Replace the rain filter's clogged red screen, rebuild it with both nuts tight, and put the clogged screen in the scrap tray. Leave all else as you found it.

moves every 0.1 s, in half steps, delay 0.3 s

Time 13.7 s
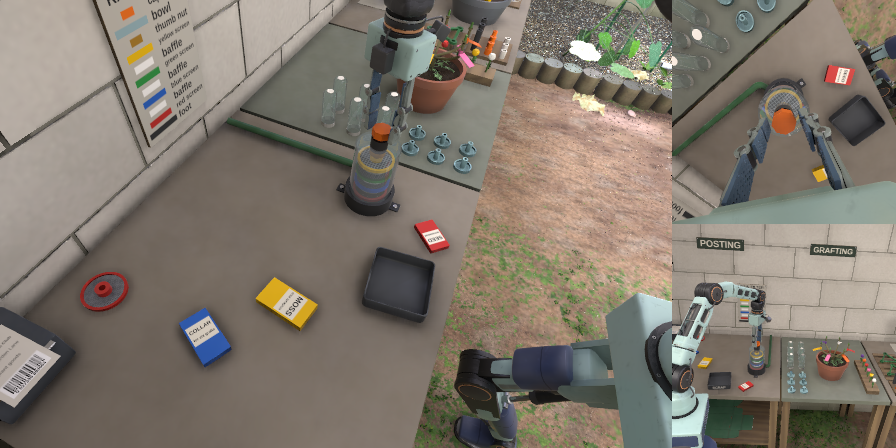C551 R530614404500600500563500422048e577519335

R500500500502566501500
R502500501502520501500
R500500500500460500500
R500500500500412500500
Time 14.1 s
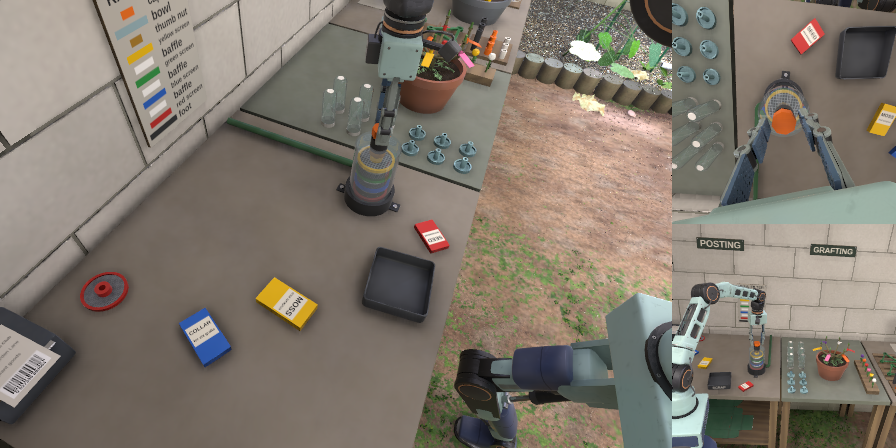C551 R530614404500600500488500401046e573520332

R500500500500392500500
R500500500500390500490
R500500500500390500500
R500500500498390499500
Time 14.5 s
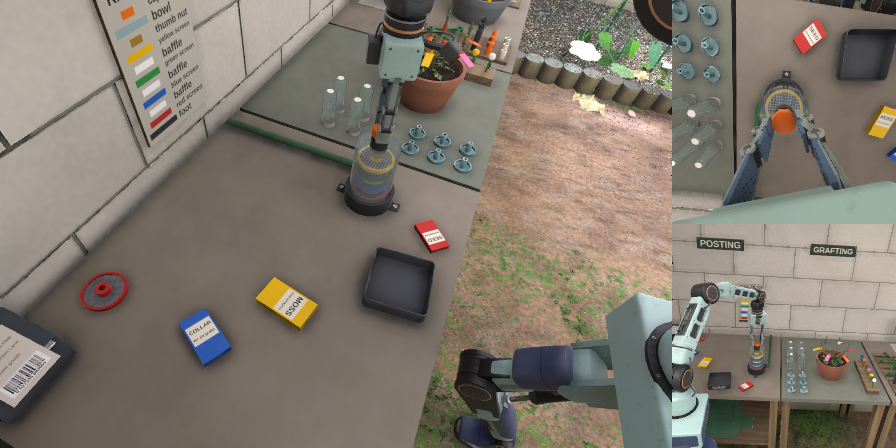C551 R530614404500600500510500400037e574519332

R500500500498390499500
R500500500498390499500
R500500500498390499500
R500500500498390499500
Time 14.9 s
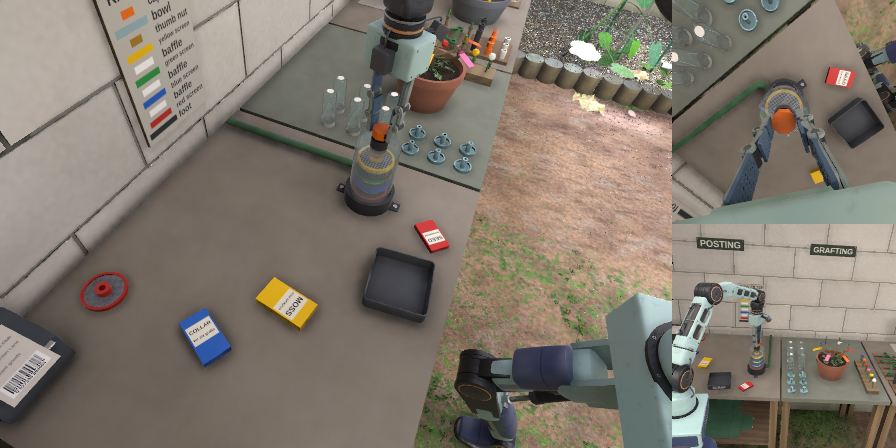C551 R530614404500600501580500440036e578518335

R500498500498390499500e525500523
R500498500498390499500
R500498500500388500500
R500498500499390502500
